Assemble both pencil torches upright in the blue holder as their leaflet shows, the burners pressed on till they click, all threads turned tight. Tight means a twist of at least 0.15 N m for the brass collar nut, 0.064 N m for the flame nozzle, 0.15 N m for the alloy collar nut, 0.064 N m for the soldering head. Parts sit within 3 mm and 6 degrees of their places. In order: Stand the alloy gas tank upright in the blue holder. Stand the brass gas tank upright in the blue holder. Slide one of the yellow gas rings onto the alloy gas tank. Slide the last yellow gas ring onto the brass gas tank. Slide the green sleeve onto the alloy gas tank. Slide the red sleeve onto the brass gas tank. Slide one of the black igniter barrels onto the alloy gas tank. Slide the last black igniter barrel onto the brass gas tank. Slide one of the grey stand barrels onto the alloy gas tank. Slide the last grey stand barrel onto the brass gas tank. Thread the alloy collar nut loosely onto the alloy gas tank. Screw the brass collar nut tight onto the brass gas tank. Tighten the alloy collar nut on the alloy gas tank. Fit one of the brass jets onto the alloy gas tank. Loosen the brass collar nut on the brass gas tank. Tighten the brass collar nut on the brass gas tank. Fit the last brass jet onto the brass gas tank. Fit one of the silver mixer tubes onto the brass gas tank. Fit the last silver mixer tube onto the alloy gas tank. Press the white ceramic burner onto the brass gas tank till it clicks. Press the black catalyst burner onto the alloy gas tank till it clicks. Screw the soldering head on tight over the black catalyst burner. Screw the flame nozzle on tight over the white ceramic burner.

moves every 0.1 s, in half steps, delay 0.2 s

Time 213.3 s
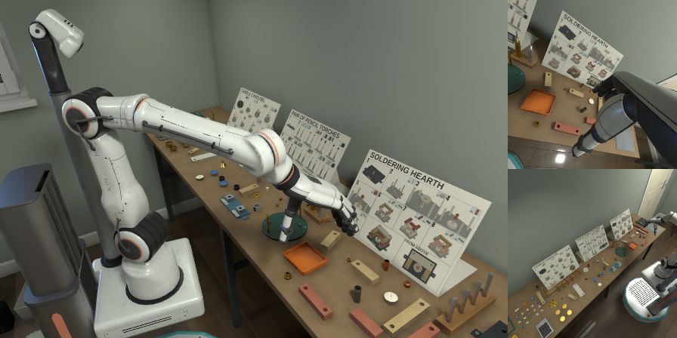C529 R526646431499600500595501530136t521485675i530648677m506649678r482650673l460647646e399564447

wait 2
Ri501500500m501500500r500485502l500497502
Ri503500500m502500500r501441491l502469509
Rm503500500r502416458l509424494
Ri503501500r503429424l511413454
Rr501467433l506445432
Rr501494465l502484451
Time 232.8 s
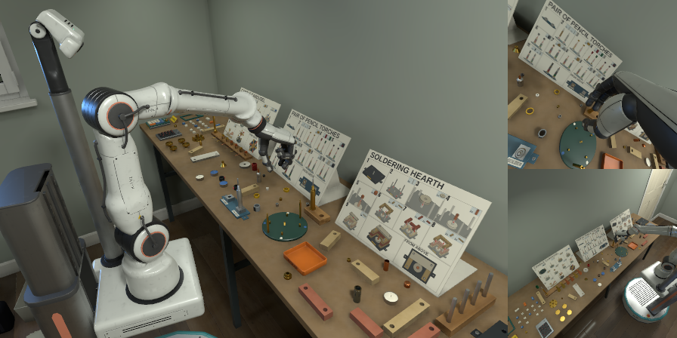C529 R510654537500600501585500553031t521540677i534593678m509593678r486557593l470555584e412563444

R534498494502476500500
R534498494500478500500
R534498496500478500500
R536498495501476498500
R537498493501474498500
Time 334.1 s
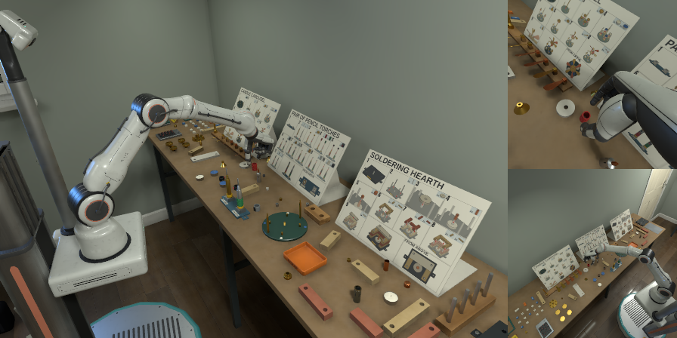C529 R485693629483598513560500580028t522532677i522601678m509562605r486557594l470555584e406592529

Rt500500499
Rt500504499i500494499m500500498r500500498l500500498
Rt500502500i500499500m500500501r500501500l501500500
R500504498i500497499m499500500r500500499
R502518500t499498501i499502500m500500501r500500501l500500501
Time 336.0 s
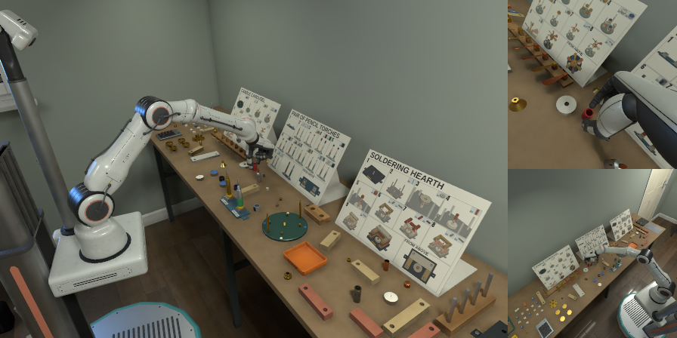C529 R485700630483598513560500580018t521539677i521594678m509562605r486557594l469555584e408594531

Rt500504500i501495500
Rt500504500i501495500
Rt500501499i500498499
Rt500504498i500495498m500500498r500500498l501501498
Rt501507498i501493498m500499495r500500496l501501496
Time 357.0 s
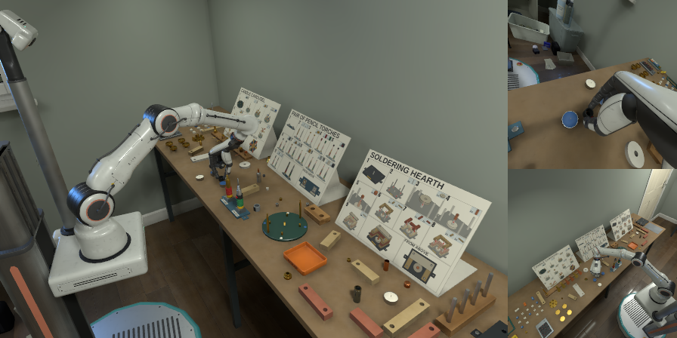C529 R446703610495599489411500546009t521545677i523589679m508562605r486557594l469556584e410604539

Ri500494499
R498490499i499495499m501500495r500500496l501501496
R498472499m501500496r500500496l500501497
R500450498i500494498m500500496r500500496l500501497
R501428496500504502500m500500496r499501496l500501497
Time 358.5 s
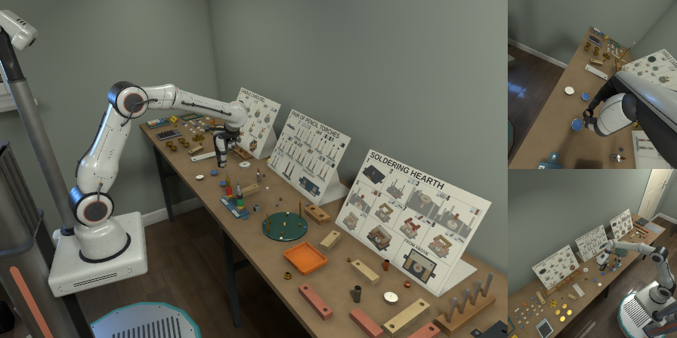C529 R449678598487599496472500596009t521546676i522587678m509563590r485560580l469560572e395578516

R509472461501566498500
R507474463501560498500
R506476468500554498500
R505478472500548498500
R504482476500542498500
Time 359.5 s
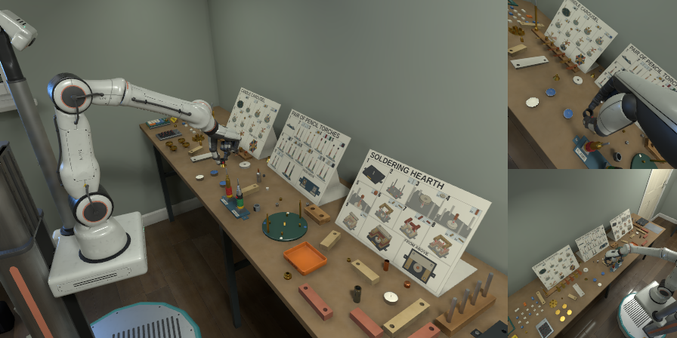C529 R453667583490599509566500575009t521546676i522587678m510564589r486561579l469560572e364564493

R502488485498526499500
R504488484500526498500
R502488483500526498500
R502488483498526500500
R502488485498528500500
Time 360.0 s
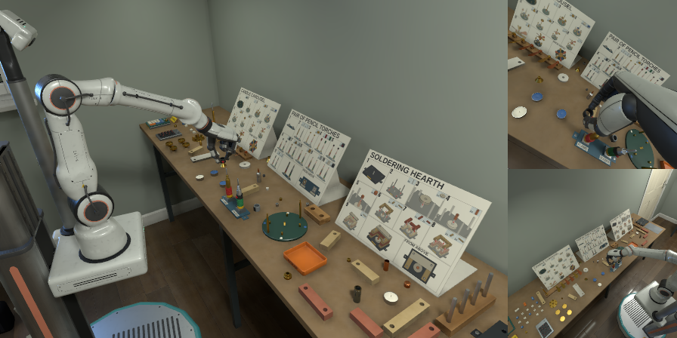C529 R454664579494599512585499552009t521546676i522587678m510564589r486561579l469560572e357563488

R504488484498528500500
R502488483498530500500
R503486481498534499500
R503484481498538499500t499507498
R505482478498542500500
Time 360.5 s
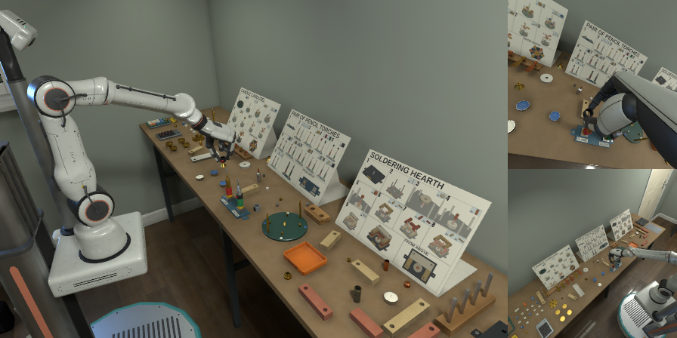C529 R455661574497599513597500525009t521546676i522587678m510564589r486561579l469560572e354563486

R507480471498550500500
R508476467498560500500
R506476468498562500500
R507478471496558501500
R506490476496546501500
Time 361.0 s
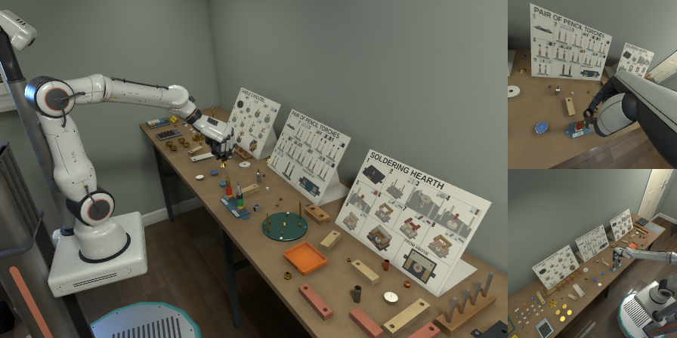C529 R457655567503599514597500475009t520546676i522588678m510564589r486561579l469560572e355563486

R504508484496530501500
R502524491496518501500
R501534496
R501528498
R500512498
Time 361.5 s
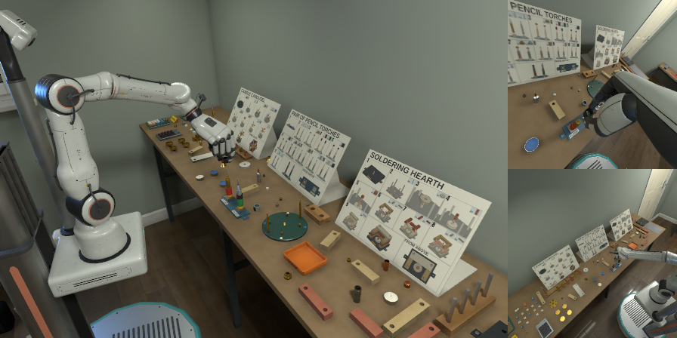C529 R458658563506599511587500451009t520546676i522588678m510564589r486561579l469560572e360563492

hold
hold
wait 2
Rt502506498
hold
hold
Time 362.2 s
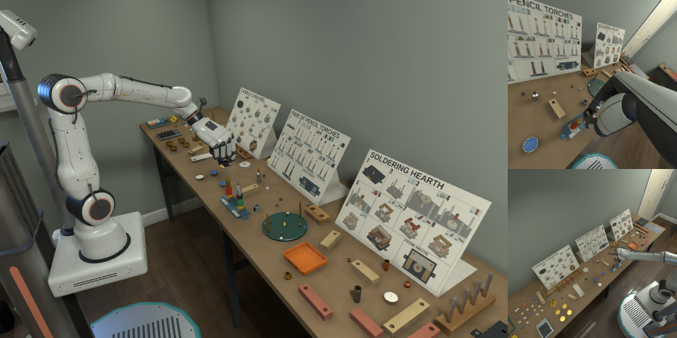C529 R458660563506599510587500451009t520546676i522588678m510564589r486561579l469560572e360563492

hold
hold
hold
R500500498
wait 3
R500516498502500500500
R500534498502502501500
R500550498502502501500
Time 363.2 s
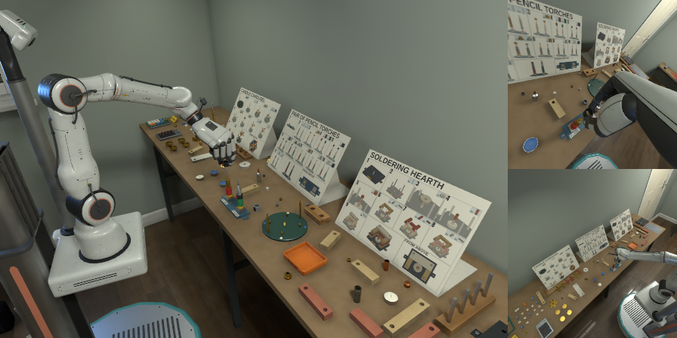C529 R458660563506599511587500451009t521546676i522588678m510564589r486561579l469560572e360563492

R500554498
R498550499
R498536499
R500528498
R500524498
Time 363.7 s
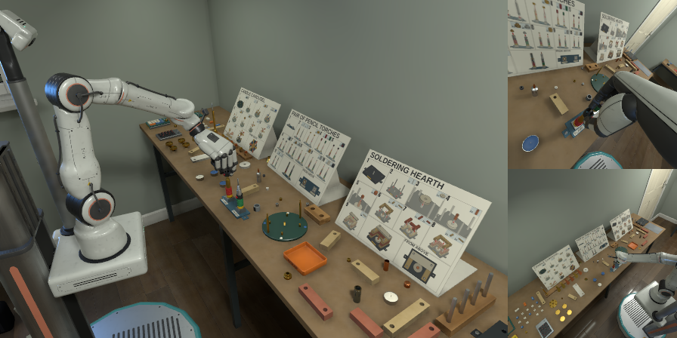C529 R458673563505599511587501450009t521546676i522588678m510564589r486561579l469560572e363564496

R500532498
R500540498
R500538498t500506499
R500526498
hold
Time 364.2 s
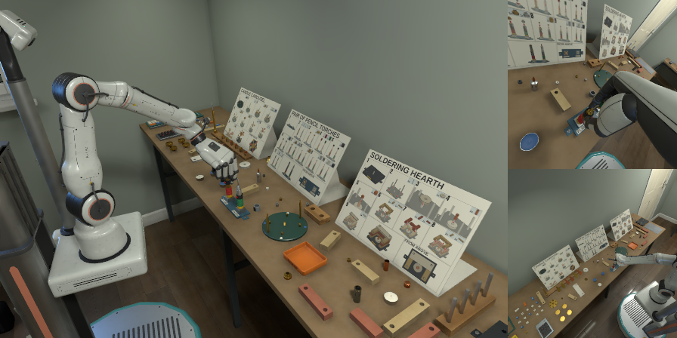C529 R458682563505599511587501450009t521546676i522588678m510564589r486561579l469560572e366565500

R500502498
hold
R500500498
Rt500505499i501495499
Rt500502500i500498500
R500498498t500499500i500501500
Rt500499500i500501500
R500494498t500498500i500502500
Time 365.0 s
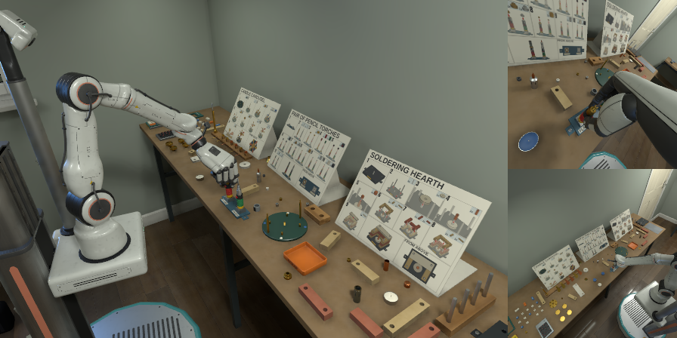C529 R458685563506599512587501450010t520545676i522588678m510564589r486561579l469560572e367565501

R500476498t500498500i499503500
R500452498t500496500i499504500
R500428498t501496500m500500503r500499502l500499502
R500414498t501496500i500503500m500498509r500497509l501497507
R500408498m500499506r500498506l501498505
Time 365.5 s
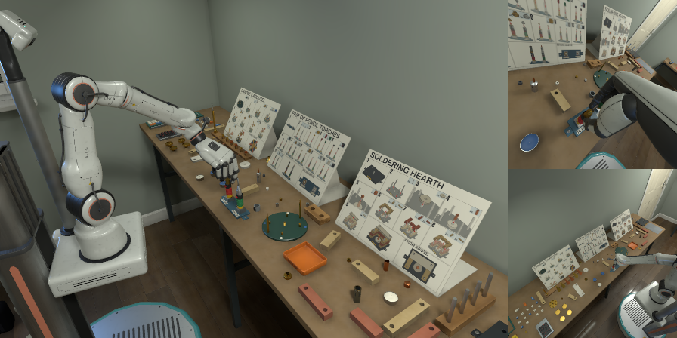C529 R458676563506599512587501450017t520541676i521593678m510564590r486561580l469560572e364564497

R499416496m499499510r500496506l501498507
R504436493500498500500m499499508r500497505l500500504
R514458488
R534482479500496500500m500500503r500500503l500500502
R552498469500492500500m500501502r500501502l501500502
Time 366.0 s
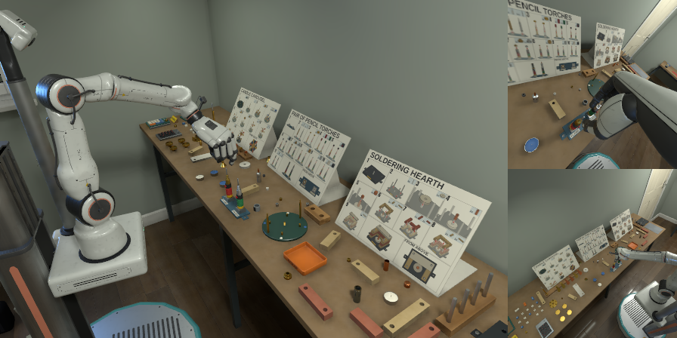C529 R459657562506599512587501451019t521538676i522595678m509561602r486556589l469557581e359563491

R573506455500490500500m500501502r500501502
R588508446500490498500r500501502l501499501
R598510439500488498500r500501502l500499501
R598510439500488498500l500499501
R600510438499488496500
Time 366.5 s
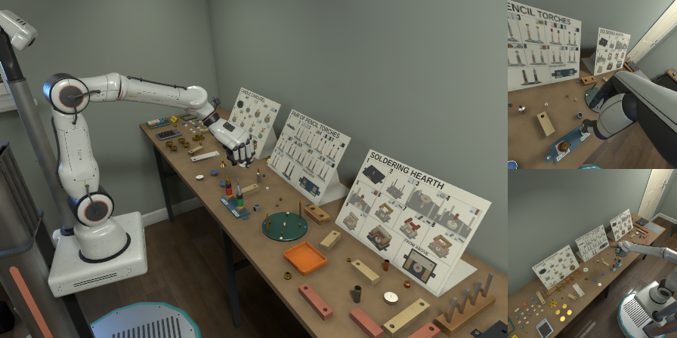C529 R477658552504599512591502459019t521538676i522595678m509562605r486557593l470556584e362564492

R597510441499488496500
R598508439501488496500
R598508437501488496500
R598508437499488494500
R600508438499488494500
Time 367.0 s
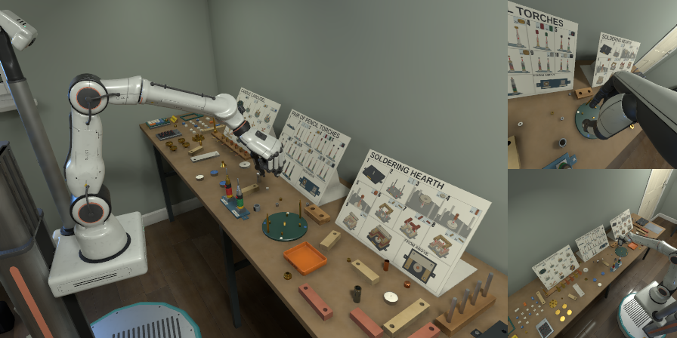C529 R504661536501599513596502471019t521538676i522595678m509562605r486557594l469556584e376566496

R600510438501488496500
R596510439501490496500
R591508443499490496500
R580506449499490496500
R561506462501494496500
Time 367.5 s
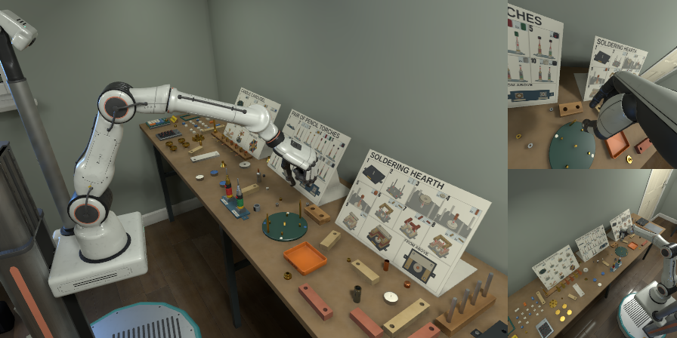C529 R533664518500599512599502483019t521538676i522595678m509562605r486557594l469556584e400575494

R537504476501496496500
R518500487
hold
R498498500
hold
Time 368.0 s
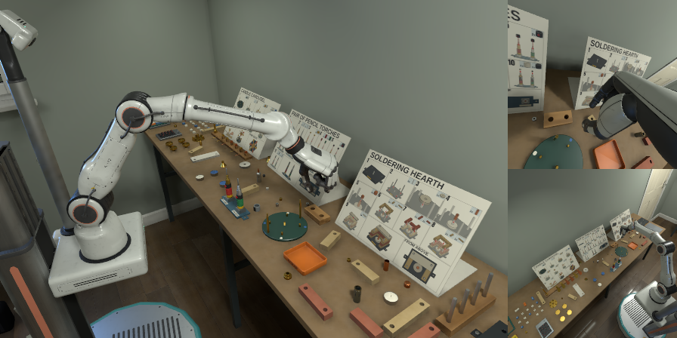C529 R543666512501599512599501488019t521538676i522595678m509562605r486557594l469556584e408580492

hold
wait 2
R497496503
hold
R498498500
hold
